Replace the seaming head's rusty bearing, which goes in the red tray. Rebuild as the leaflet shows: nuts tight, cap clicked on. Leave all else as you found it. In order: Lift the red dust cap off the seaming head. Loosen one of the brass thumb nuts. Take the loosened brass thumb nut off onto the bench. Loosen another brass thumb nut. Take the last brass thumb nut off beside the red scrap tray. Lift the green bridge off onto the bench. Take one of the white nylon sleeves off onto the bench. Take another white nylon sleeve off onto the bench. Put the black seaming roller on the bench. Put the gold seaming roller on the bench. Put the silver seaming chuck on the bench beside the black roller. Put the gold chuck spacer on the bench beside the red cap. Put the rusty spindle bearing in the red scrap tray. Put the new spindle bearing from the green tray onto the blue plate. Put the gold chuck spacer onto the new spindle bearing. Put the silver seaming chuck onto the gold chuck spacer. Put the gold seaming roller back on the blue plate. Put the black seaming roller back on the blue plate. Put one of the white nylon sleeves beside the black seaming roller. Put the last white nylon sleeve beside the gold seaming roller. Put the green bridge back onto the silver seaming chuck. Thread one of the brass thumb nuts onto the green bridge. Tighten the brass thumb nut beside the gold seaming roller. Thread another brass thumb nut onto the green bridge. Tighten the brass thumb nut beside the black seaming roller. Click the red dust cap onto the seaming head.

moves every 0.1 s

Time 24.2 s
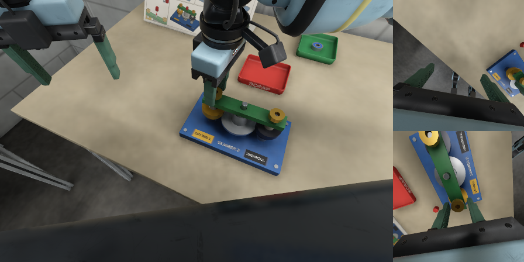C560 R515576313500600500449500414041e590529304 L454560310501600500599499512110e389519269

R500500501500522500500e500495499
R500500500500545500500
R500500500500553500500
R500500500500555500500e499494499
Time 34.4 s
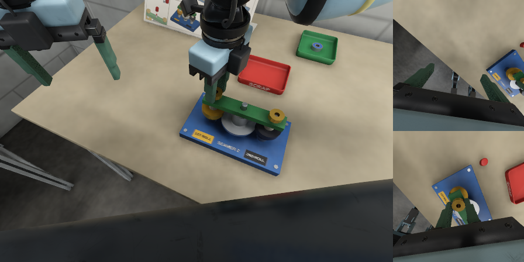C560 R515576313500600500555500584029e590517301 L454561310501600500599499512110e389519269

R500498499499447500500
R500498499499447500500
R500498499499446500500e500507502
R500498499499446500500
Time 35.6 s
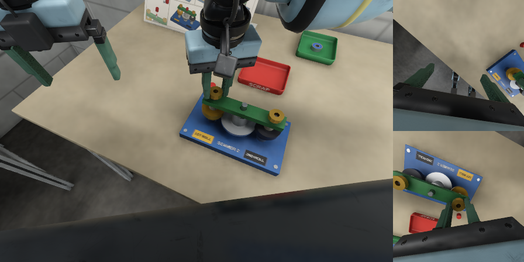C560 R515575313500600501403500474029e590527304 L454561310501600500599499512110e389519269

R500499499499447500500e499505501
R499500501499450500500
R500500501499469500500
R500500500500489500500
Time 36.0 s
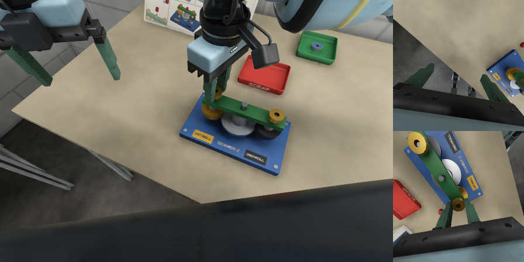C560 R514575313500600500433499425029e590529304 L454561310501600500599499512110e389519269

hold
hold
R500496500
R500492501500503500500
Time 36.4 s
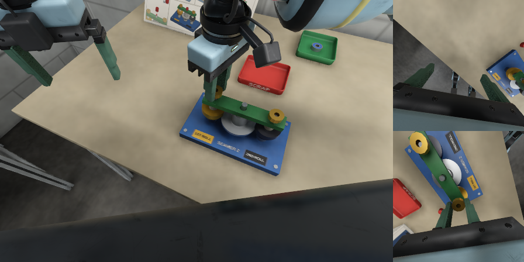C560 R514574313500600500433500426029e590528304 L454561310501600500599499512110e389519269

R502491505500516500500
R505493510500532500500e501492498
R507501515500542500500e503494498
R507508517501547500500e505497498
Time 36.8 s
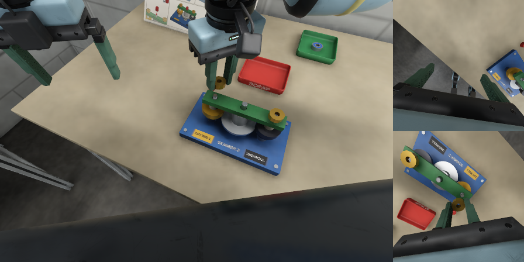C560 R517573318500600500406500467029e591526303 L454561310501600500599499512110e389519269

R507512517501549500500
R508515517500550500500
R508515516500549500500
R508517516501550500500
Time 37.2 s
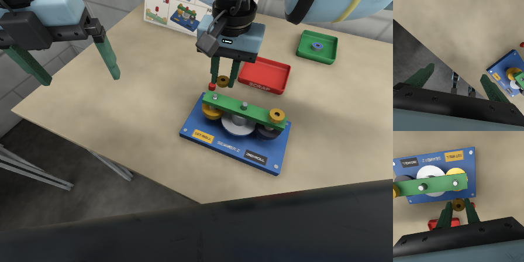C560 R520579325500600500409500541029e593527303 L454561310501600500599499512110e389519269

R507517517501549500500e502504500
R507518517500549500500e501502500
R507519517501550500500
R507520516501550500500
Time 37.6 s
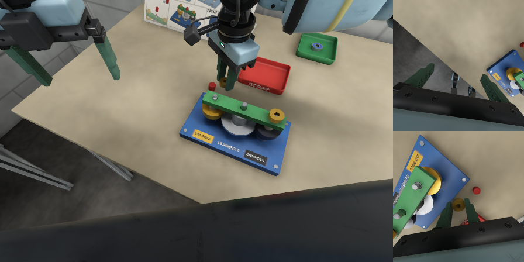C560 R523588333500600500462500592029e594530303 L454561310501600500599499512110e389519269

R508521516501549500500
R507522517501549500500
R507523515501544500500
R505522512500536500500
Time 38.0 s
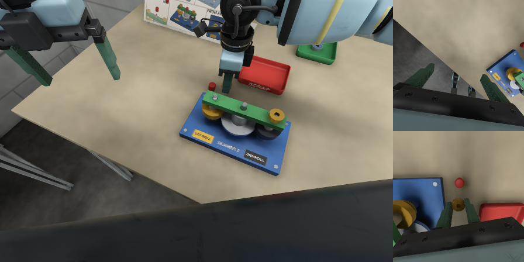C560 R526597340500600500529500596029e593534304 L454561310501600500599499512110e389519269

R503517507500522500500
R501511502
R500507500e500500500
R500505500500500500515
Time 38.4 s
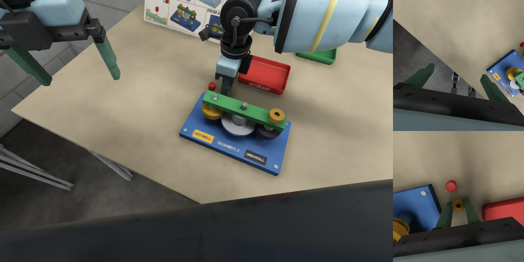C560 R527602341500600500541500591029e593537304 L454561310501600500599499512110e389519269

hold
hold
hold
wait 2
R500491500
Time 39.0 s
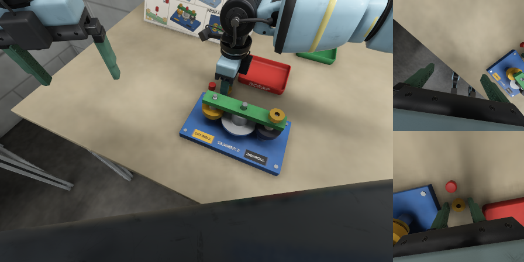C560 R527602341500600500541500591044e593537304 L454561310501600500599499512110e389519269

R501480498500503500503
R504470491500516500500
R508465482500531500500
R511466475500542499500
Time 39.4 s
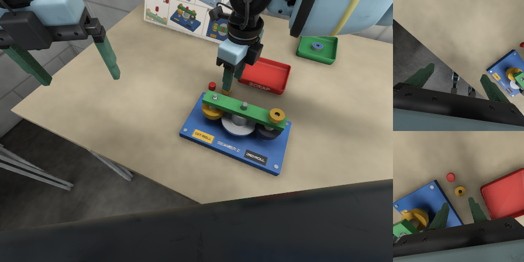C560 R529589335499600500568500573047e597531302 L454561310501600500599499512110e389519269

R513470472500547499500e519479489
R513474471501549500500e520478487
R513477470500550500500
R513479470500550500500
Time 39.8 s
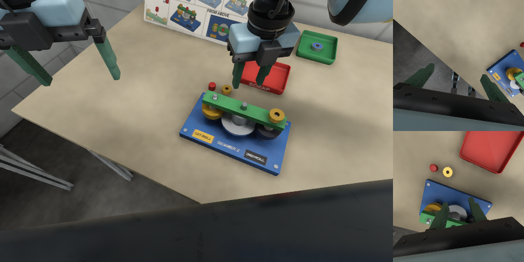C560 R534578323500600501600500508047e606523297 L454561310501600500599499512110e389519269

R513481471500550500500
R513483471500550500500e517485485
R513485471499550500500e515485485
R513488470499550500500e516486484
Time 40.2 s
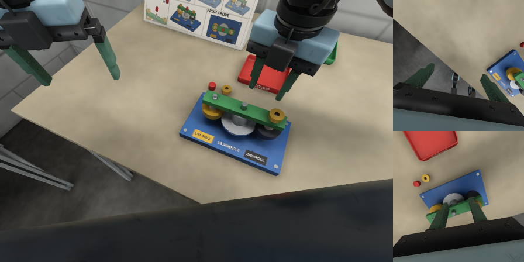C560 R540571310500600501578501437047e613516290 L454561310501600500599499512110e389519269

R512493472500548500500
R511502476500542500500
R509512481499533500500
R504518490499518500500
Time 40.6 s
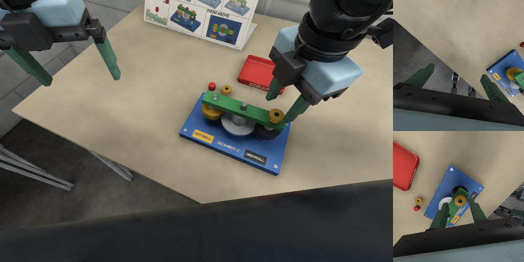C560 R544573300499600500532500405047e619515285 L454561310501600500599499512110e389519269

R501520497
R500513500
hold
hold
hold
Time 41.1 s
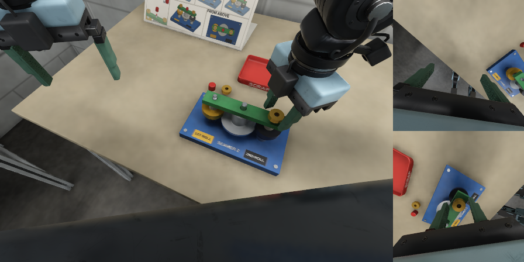C560 R544578300500600500530500405047e620517286 L454561310501600500599499512110e389519269

R500500500500500499489
R500500499500500499471
hold
R500500500500496501500
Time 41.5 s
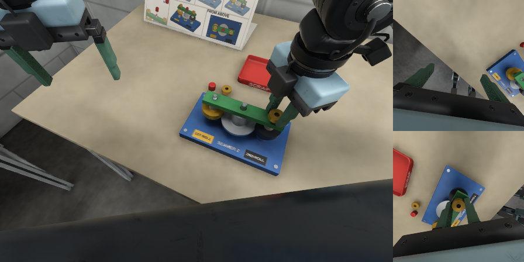C560 R544578299501600500530500405028e619517286 L454561310501600500599499512110e389519269

R500500500500477501500e500500499
R500500500500456500500
R500500499500446500500
R500500499499444500500
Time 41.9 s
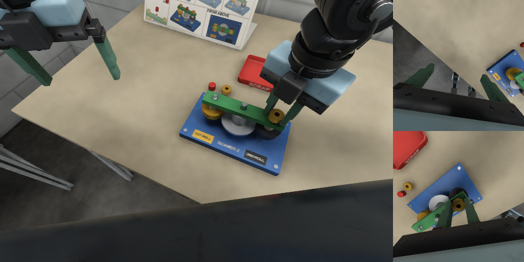C560 R544577299500600501575501434028e620518286 L454561310501600500599499512110e389519269

R500500499499444500500e499505502
R500500499499444500500
R500500499499445500500
R500500499499445500500e501505501
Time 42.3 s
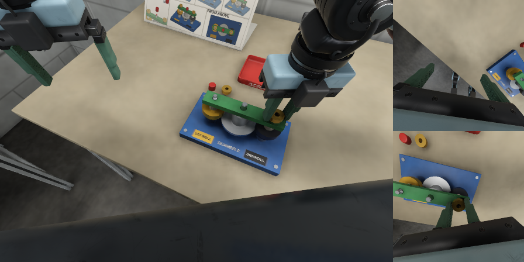C560 R544577300500600501599500512028e620522287 L454561310501600500599499512110e389519269

R501500499499445499500
R501500499499444499500
R501500499499445499500e500506502
R501500499499445499500
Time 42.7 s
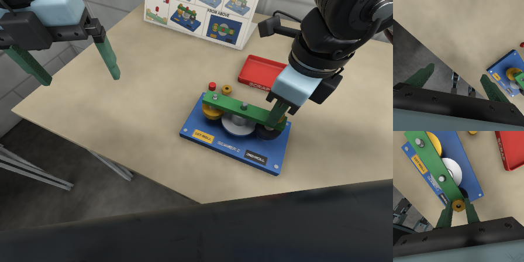C560 R544577299500600501558500582028e620524287 L454561310501600500599499512110e389519269

R501500499499444499500e501503501
R501500499499445499500
R501500499499445499500
R501500500499444499500e499505502
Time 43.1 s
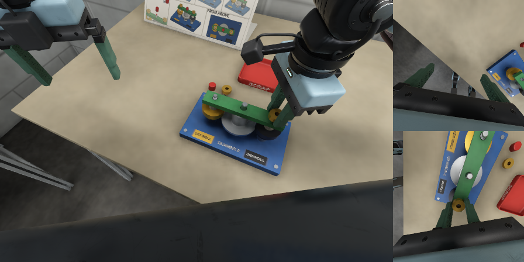C560 R544577299500600501478499598028e620526288 L454561310501600500599499512110e389519269

R501500500499444500500
R501500500499445500500
R501500500499445499500e498504502
R501500500499445499500
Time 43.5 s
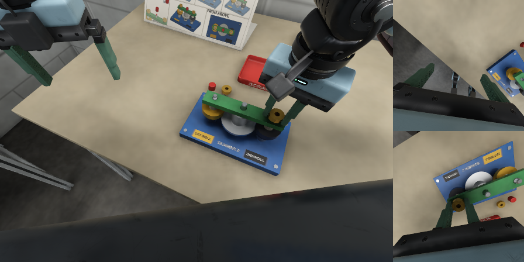C560 R544577299499600501413499549028e620529288 L454561310501600500599499512110e389519269

R501500500499445499500
R501500500499444499500e497504502
R500500500499444499500
R500500500499444499500e499503502
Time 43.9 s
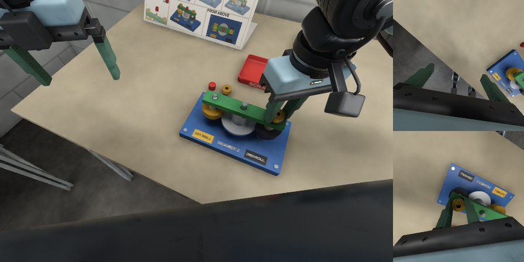C560 R544577299500600500406500467028e620531289 L454561310501600500599499512110e389519269

R500500500499445500500
R500500500500448500512
R500500500500469500500
R499500500500493500500
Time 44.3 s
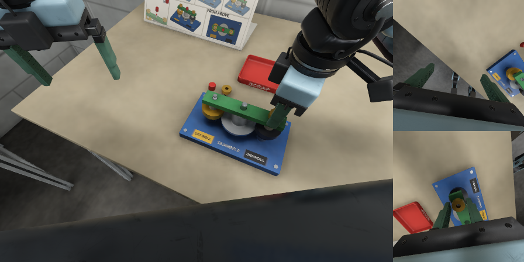C560 R545577299500600500447500415040e620533289 L454561310501600500599499512110e389519269

R500500500500522499500e499495501
R500500500500544499500
R500500500500554500500e500492498
R500500500500555500500
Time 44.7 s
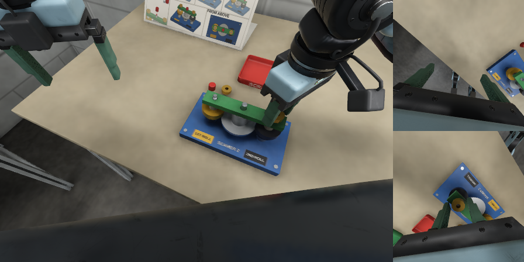C560 R544577299500600500411500454040e620531289 L454561310501600500599499512110e389519269

R500499500501555500500
R500500500501556500500e502495498
R500500500501555500500
R500500500500556500500
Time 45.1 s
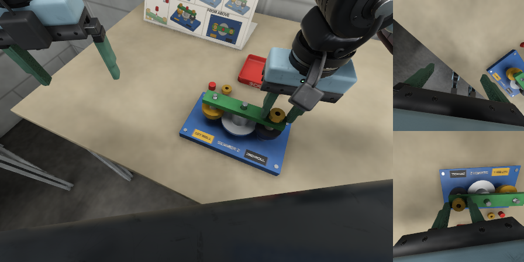C560 R544577299500600500406500535040e620528289 L454560310501600500599499512110e389519269

R500500500500555500500e502494498
R500500500501555500500
R500500500501555500500
R500500500501554500500e501493498
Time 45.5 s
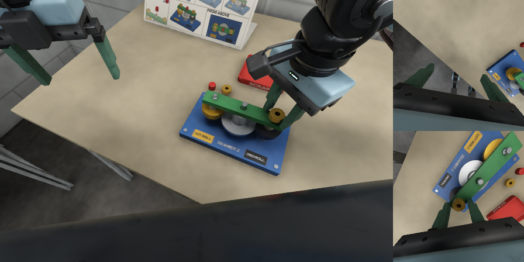C560 R544577299500600500463500593040e620526288 L454560310501600500599499512110e389519269

R500500500501555500500
R500500500500555500500
R500500500500555500500e499495499
R500499500501555500500
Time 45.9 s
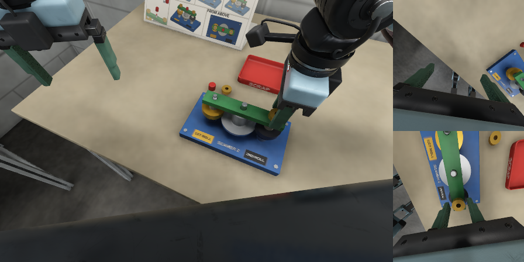C560 R544577299500600500544500590040e620524287 L454561310501600500599499512110e389519269

R500500500501556500500e500493498
R500500500500554500500
R500500500500555500500
R500500500501555500500e499492498
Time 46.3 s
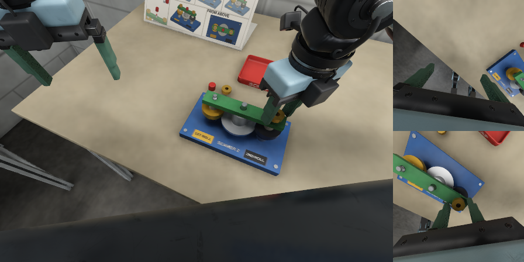C560 R544577299500600500596500528040e620522287 L454561310501600500599499512110e389519269

R500500500501555499500
R500500500500555500500
R500500501500555500500e499493498
R501500501501555500500
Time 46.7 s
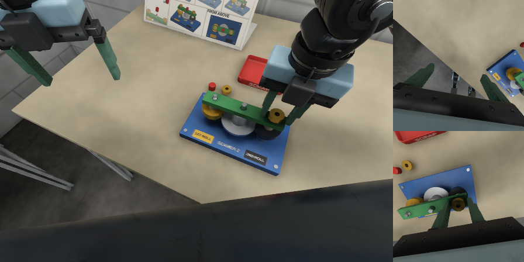C560 R544577299500600500585500448040e620519286 L454561310501600500599499512110e389519269

R500500500501555500500
R500500499500552500478e499493498
R500500500500533500500
R500499500500512500500
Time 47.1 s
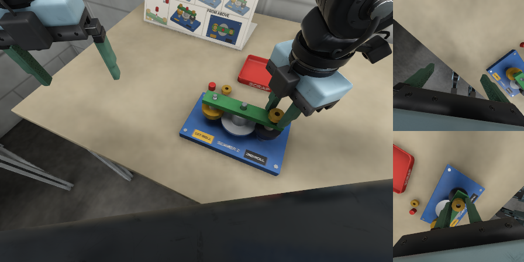C560 R544577299500600500532500405029e620516285 L454561310501600500599499512110e389519269

hold
hold
hold
hold
R500500500500477500500
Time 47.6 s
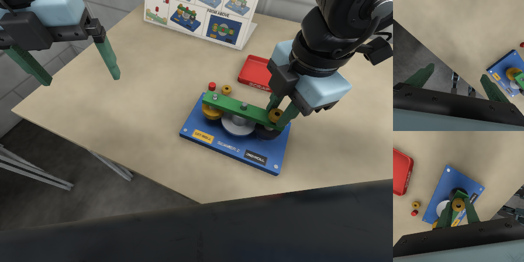C560 R544577299500600500535500406028e620516285 L454561310501600500599499512110e389519269

R500500500500454500500
R500500500499446500500e500506502
R500500500499445500500
R500500499499444500500
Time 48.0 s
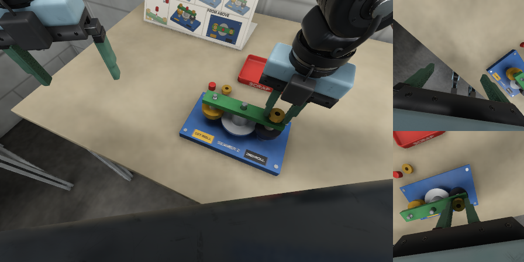C560 R544577299500600500592500461028e620519286 L454561310501600500599499512110e389519269

R500500499499445500500e500505502
R500500499499444500500
R500500499500444500500
R501500499500445500500e500506501
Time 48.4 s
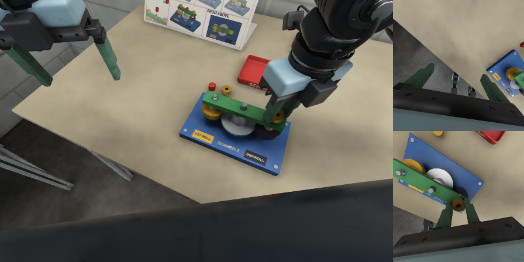C560 R544577299500600501591500542028e620522287 L454561310501600500599499512110e389519269

R501500499499445500500
R501500499499444499500e499505502
R501500499499444499500
R501500499499445500500e499503501
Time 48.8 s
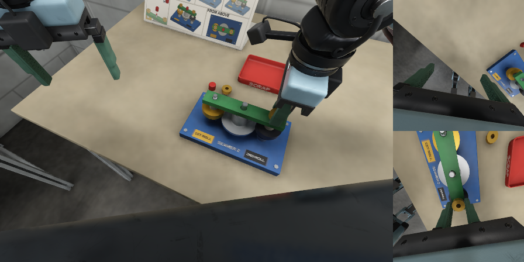C560 R544577299500600500529500596028e620524288 L454561310501600500599499512110e389519269

R501500499499445500500
R501500500499445500500
R501500500499444500500e500505501
R501500500499445500500
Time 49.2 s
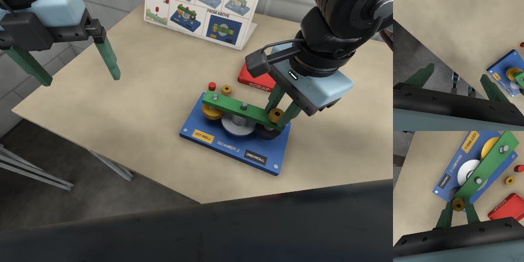C560 R544577299500600501449499586028e620526288 L454561310501600500599499512110e389519269

R501500500499444500500
R501500500499444500500e499504501
R500500500499445499500
R500500500499445499500
